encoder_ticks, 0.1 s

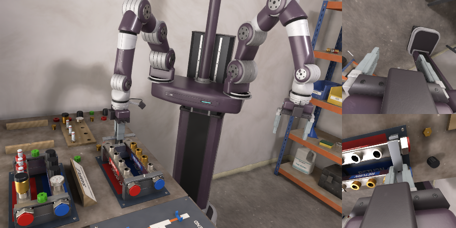R joints 5 39 11 120 -1 10 35, 389 -219 109, 1 0 -100, -64 -77 0, 19. L joints 52 5 26 119 0 30 -52, 242 416 227, 0 0 -100, 0 -100 0, 94. Torso joints 768. Base. Camera 1235 276 600, -88 -29 -36, -35 93 10
2108,2487,2174,3410,2041,2161,2450,19,2636,2103,2348,3400,2051,2389,1457,94,768,0,0,2048

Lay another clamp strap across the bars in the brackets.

2108,2491,2175,3408,2040,2159,2449,0,2635,2103,2348,3400,2050,2389,1458,94,768,0,0,2048
